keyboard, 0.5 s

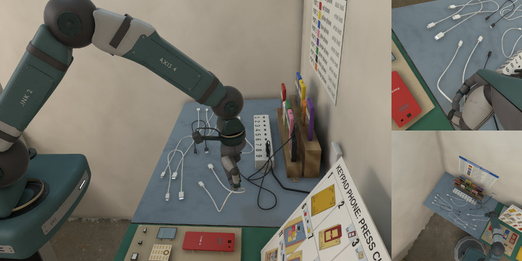R 50 516 633, 13 80 -58, -4 59 80, 0, tips 18 38 107, 20 50 107, 6 45 63. Base. Camera 606, -5 46 89, 99 11 0

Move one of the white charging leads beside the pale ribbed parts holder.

> d5 f56 s20 e2
